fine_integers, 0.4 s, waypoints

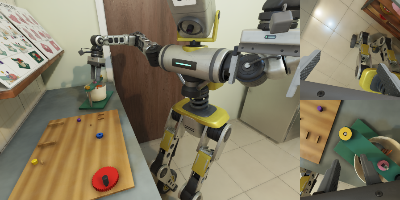R 289 -490 179, 27 4 -96, 15 -99 1, 39. L 195 281 309, 0 0 -100, 0 -100 0, 110. Base. Camera 613 359 441, -59 -67 -44, -74 67 -3
28932,-48964,17860,-30871,-2411,-4338,3906,19489,28091,30928,-31409,-4,-4,11000,0,0,0

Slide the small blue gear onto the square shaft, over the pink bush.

35402,-34320,13336,-31266,3932,-2286,3906,19488,28089,30918,-31419,1,-8,11000,-2,1,0
